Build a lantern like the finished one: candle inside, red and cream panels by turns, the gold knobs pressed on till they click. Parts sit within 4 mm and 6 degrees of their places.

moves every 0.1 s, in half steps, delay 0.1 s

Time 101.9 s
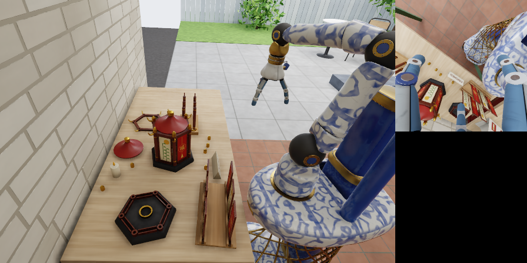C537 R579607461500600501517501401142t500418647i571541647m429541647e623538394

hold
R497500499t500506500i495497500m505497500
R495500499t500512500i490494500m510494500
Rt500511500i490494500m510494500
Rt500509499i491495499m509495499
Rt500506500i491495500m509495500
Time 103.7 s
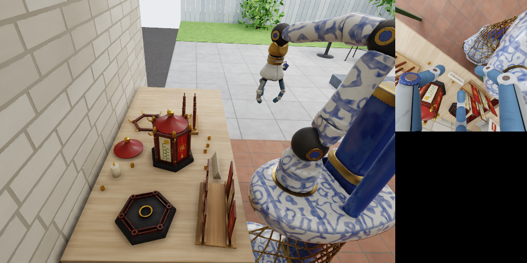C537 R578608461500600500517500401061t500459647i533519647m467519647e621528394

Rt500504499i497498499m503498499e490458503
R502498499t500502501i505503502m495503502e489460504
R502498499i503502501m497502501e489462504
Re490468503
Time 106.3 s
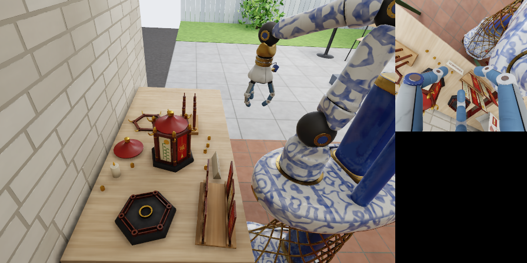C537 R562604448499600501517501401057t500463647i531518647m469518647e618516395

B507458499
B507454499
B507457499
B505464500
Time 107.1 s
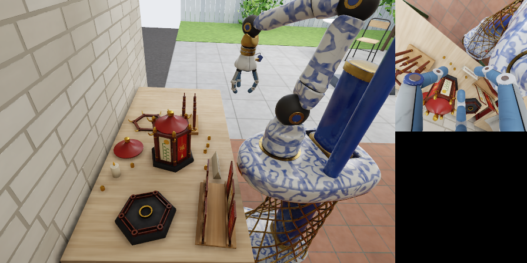C537 R553605475500600500517500401057t500463647i531518647m469518647e609516423

B514468500
B519456500
B521448501
B523445501
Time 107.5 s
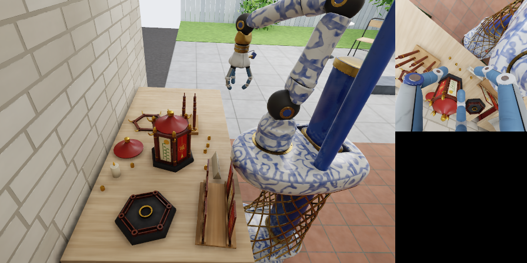C537 R546605486499600501517501401057t500463647i531518647m469518647e602516433

B523445500
B521449500
B518456500
B514467501
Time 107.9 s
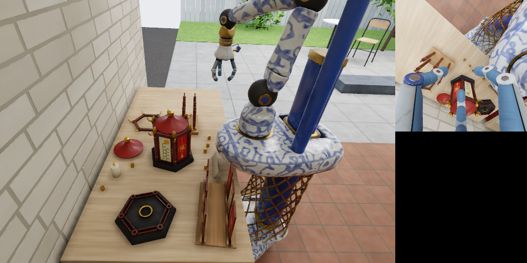C537 R531605509500600500517500401057t500463647i531518647m469518647e587516458

B509480500
hold
hold
hold
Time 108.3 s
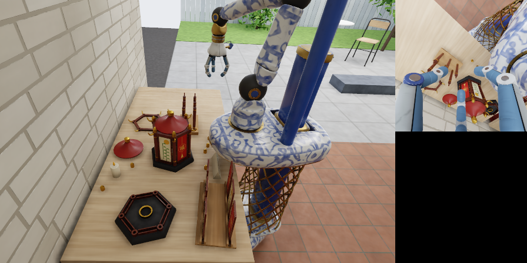C537 R527605516500600500517500401057t500463647i531518647m469518647e583516463

hold
hold
hold
R489502490
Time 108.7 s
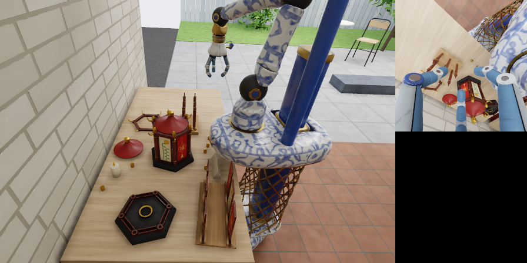C537 R527605516500600500517501401057t500463647i531518647m469518647e584516463

R474504480
R451508461
R432512445
R418514437
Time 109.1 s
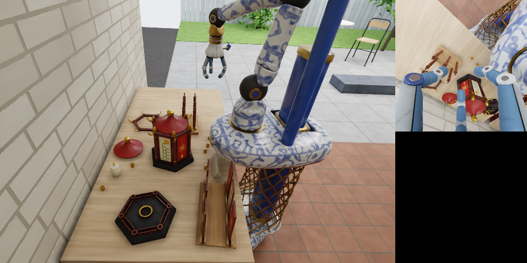C537 R522606511500600501517501401057t500463647i531518647m469518647e581515463

R412514434
R408516431
R408516431
R408516431
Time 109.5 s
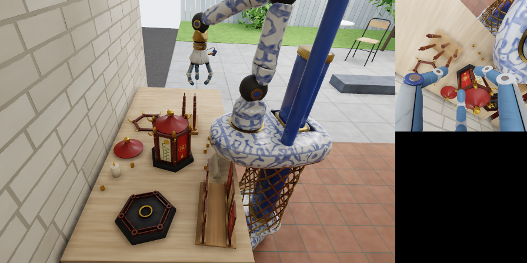C537 R501609496500600501517501401057t500463647i531518647m469518647e566513463

R408518431
R408520431
R411522432
R410524430501500502500
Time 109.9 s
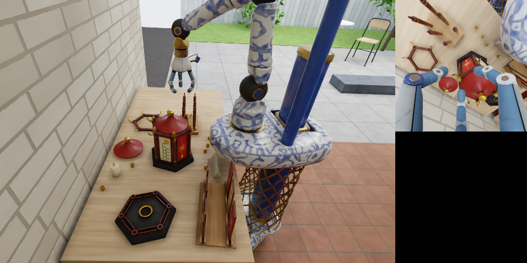C537 R482613481501600500517500401057t500463647i531518647m469518647e549514459

R410526430
R412528429
R413532431
R414536430
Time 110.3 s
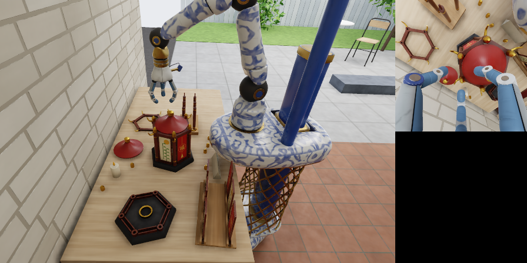C537 R463619466501600501517501401057t500463647i531518647m469518647e531519453

R417540431
R420546429
R423550429
R427558432
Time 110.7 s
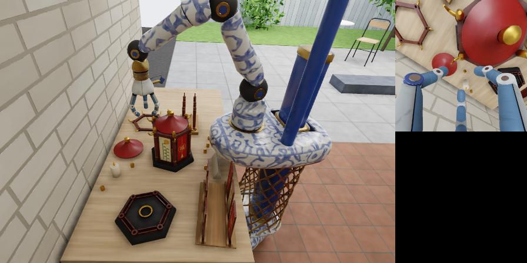C537 R446628451501600501517500402057t500463647i531518647m469518647e515528445

R431564431
R439570432
R444576433e445568458
R449582437
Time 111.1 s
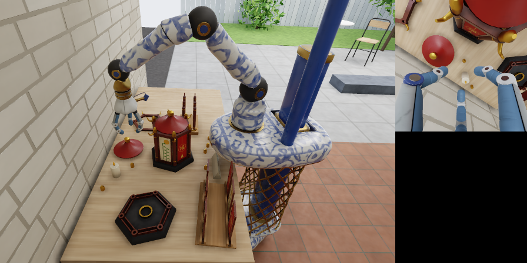C537 R434641438501600500517500401057t500463647i531518647m469518647e504538440

R453584440
R458576448
R465566456
R474546469
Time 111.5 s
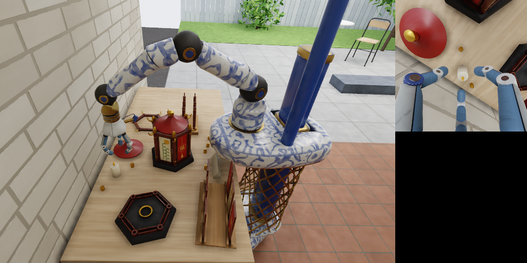C537 R423659424501600500517500401057t500463647i531518647m469518647e492557431

R484530481
R492512491
R496504498
hold
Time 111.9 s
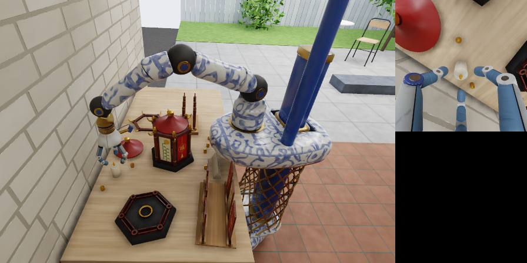C537 R420665420501600500517500401057t500463647i531518647m469518647e490562430

hold
hold
hold
hold
R496512498
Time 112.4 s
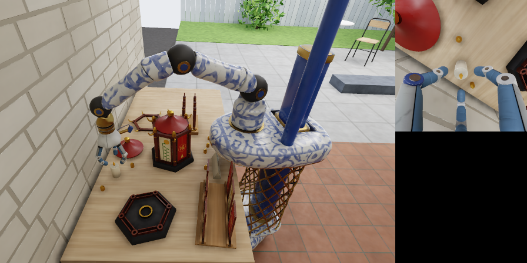C537 R420665420500600500517500401057t500463647i531518647m469518647e490562430

R491526493
R491538493
R495544496
R500538500501500502500
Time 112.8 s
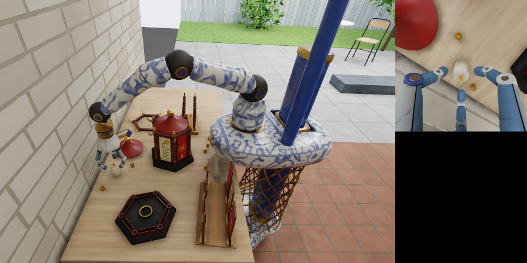C537 R419672419501600500517500401057t500463647i531518647m469518647e487568430

R500528500
R500516500
hold
hold
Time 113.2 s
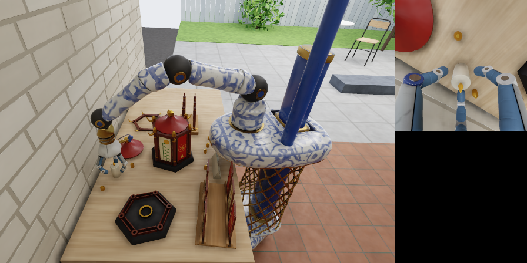C537 R419676419500600500517500401057t500463647i531518647m469518647e487570429

hold
Rt500505500i495497500m505497500
hold
Rt500505500m505497500
Rt500505500i495497500m505497500
Rt500505500i495497500m505497500
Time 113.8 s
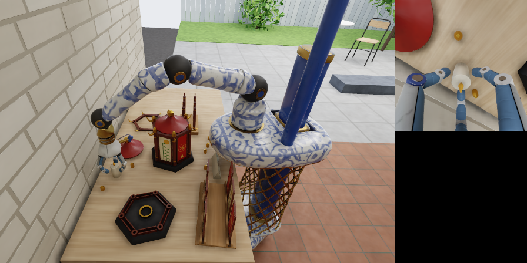C537 R419676419500600500517500401046t500469647i527516647m473516647e487570429

Rt500505500i495497500m505497500
Rt500505500i495497500m505497500
Rt500505500i495497500m505497500
Rt500505500i495497500m505497500
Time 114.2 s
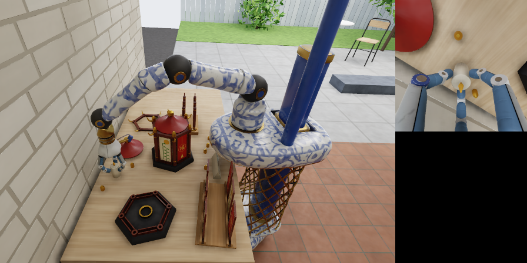C537 R419676419500600500517500401035t500474647i522513647m479513647e487570429

Rt500504498i495497497m505497497
Rt500510495i487492493m513492493
Rt500516492i480488488m520488488
R500494500t500516493i480488489m520488489
R500484500
R500476500
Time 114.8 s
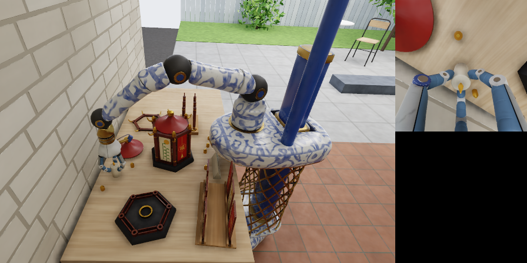C537 R418676419500600500517500401030t500477646i520512646m481511646e487570429

R500470500
R501474502
hold
hold
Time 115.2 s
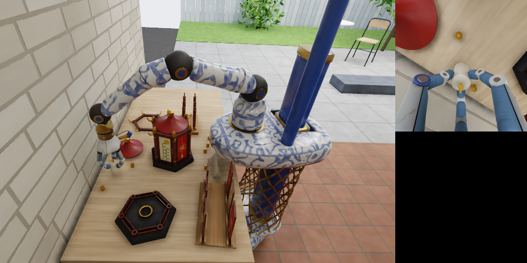C537 R419670419499600500517500401030t500477646i520512646m481511646e488566430

R500500500
hold
R504496495
R511492487
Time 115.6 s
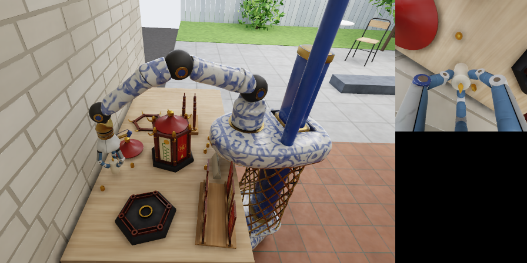C537 R419670419500600500517500401030t500477646i520512646m481511646e488566429

R523486472
R539478456e528468469
R553472441e537462460
R562470428501500497500
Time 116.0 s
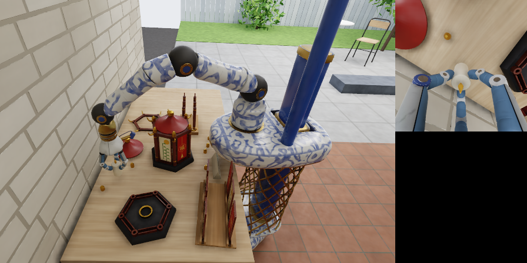C537 R426666410500600500517500401030t500477646i520512646m481511646e494559424

R565472425
R566478424
R568484422
R568492422
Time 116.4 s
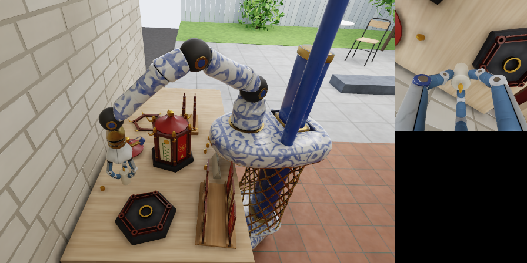C537 R439662396501600501517500401030t500477646i520512646m481511646e501554418

R567498421
R565502422
R559506428
R551510437e530506464
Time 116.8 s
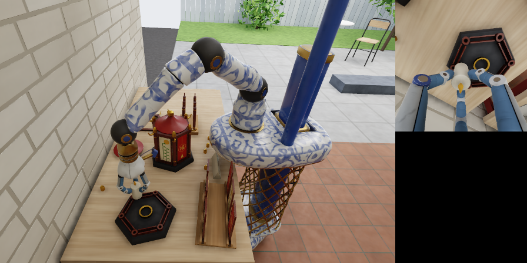C537 R454662377501600501517501401030t500477646i520512646m481511646e511551408

R540512453
R526510469499500498500
R512506486
hold
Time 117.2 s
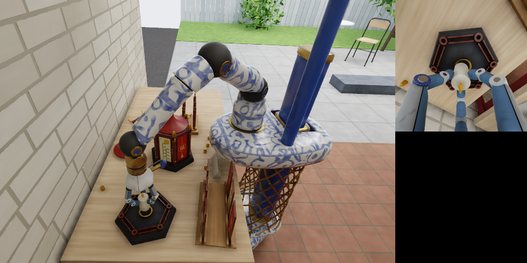C537 R460664370502600501517500401030t500477646i520512646m481511646e514552404

hold
hold
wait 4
R501508497
R502514496501500502500
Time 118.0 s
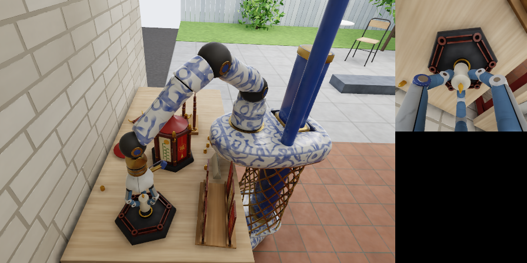C537 R461664369502600500517500401030t500477646i520512646m481511646e514553404

R502518496
R502520499
R500522500
R500520500
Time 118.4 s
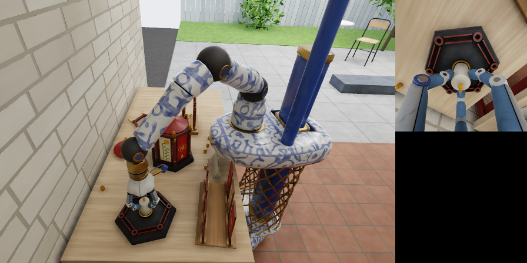C537 R461669369501600501517501401030t500477646i520512646m481511646e513555402

R500510500
hold
R501500502
hold
Rt500512495i485491493m515492493
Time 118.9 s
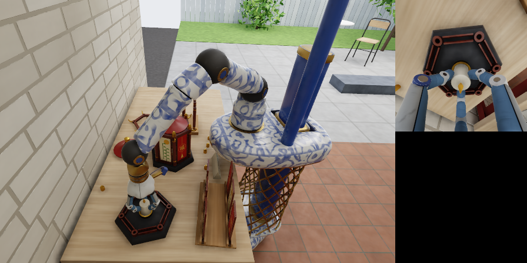C537 R461670369501600501517501401030t500476646i520512646m481511646e513556402

Rt500504499i495497498m505497498
Rt500499500i501500500m499500500
Rt500499500i501501500m499500500
Rt500498500i501501500m499501500
Rt500498500i501501500m498501500
Rt500494500i505503500m494503500
Rt500493500i507504500m492504500
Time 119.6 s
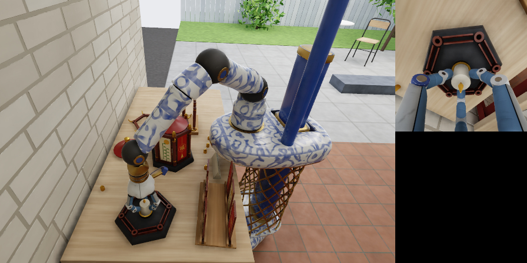C537 R461670369501600501517501401036t500473647i522513647m478513647e513556402

hold
Rt500497500
hold
hold
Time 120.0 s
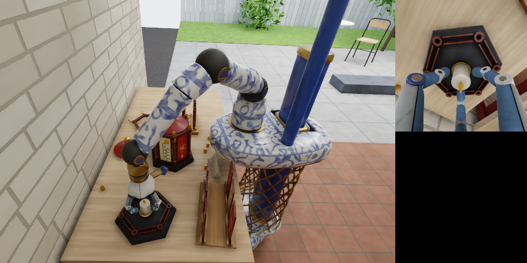C537 R461670369501600501517501401051t500466647i529517647m471517647e513556402

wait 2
R500492500
R500482500
R501470502
R501462506
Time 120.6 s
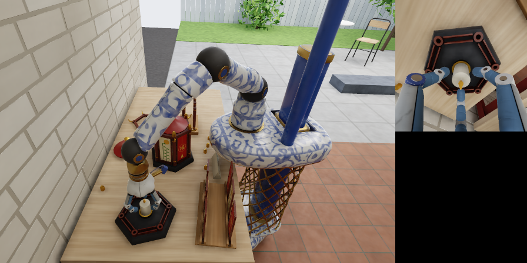C537 R461668369501600501517501401051t500466647i529517647m471517647e513555402

R504462519500502500500
R509464534500506500500
R513458553500510500500
R516448567500512500500
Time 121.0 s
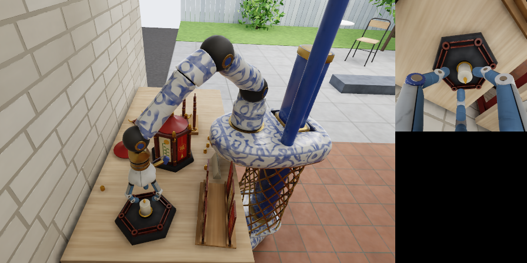C537 R463659376501600500513500401051t500466647i529517647m471517647e517545408

R518440578500514500500
R522436584502516499500e537438548
R524434588502516499500e542442552
R524434588502518499500e543444556
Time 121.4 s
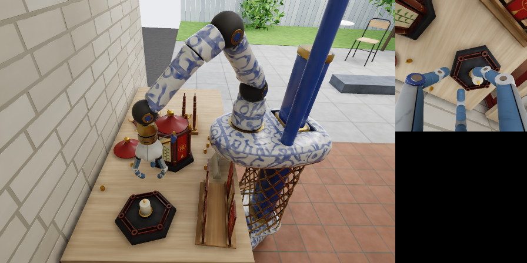C537 R467645393500600500502500400051t500466647i529517647m471517647e525532419

R523436589502518499500e542450559
R523436589501518497500
R525436590501520497500
R525436590502520499500
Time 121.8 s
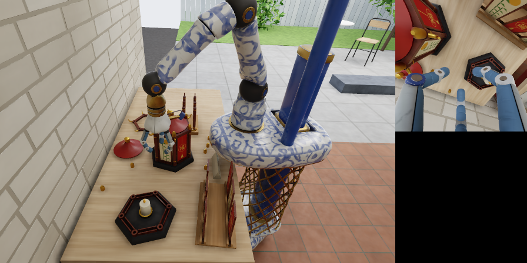C537 R472632412500600500489500401051t500466647i529517647m471517647e534521433

R524440591502520499500
R525442592502520499500
R525448597502520499500
R524454600502520499500
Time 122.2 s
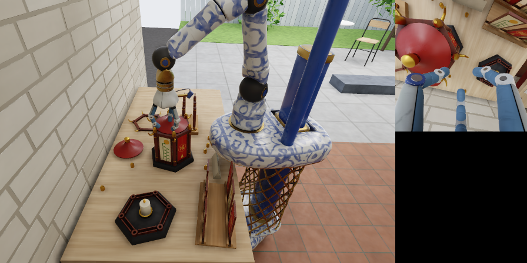C537 R478620432500600500474500403051t500466647i529517647m471517647e545515448

R523466602502520499500
R523480605502520499500
R522498608502520499500
R520514609502520499500
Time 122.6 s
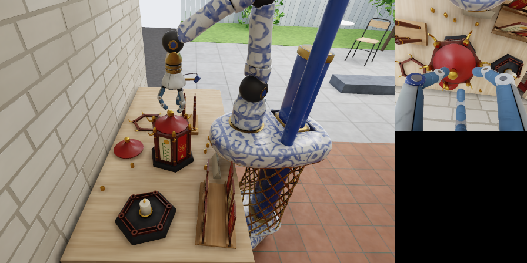C537 R483615454500600499461499408051t500466647i529517647m471517647e554513458

R518528608502520499500
R516538605502520499500
R514546601504518500500
R511550601504518500500
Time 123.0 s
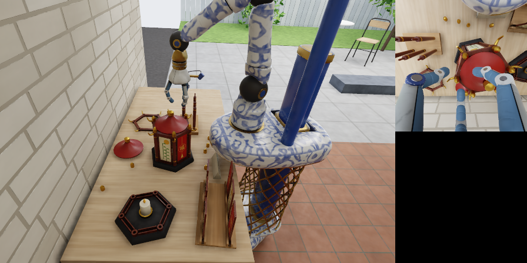C537 R486623476500600499448500414052t500466647i529517647m471517647e550514458

R510552599503518501500
R509552597503516501500e419520485
R508548588503514501500
R506540573503510501500
